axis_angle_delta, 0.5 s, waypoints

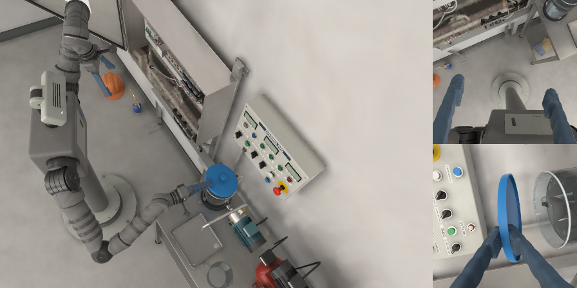R 666 -296 1102, 96 28 -7, -7 -2 -100, 4. L 270 94 1436, 30 0 -95, -14 -99 -4, 124. Camera 393 -787 2525, 22 43 -88, 97 -19 15

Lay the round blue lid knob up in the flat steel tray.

right position: -15.2 -7.3 -2.4; rotation: -0.02 0.15 -0.99 7.5; gripper: 0.0
left position: 0.0 0.0 0.0
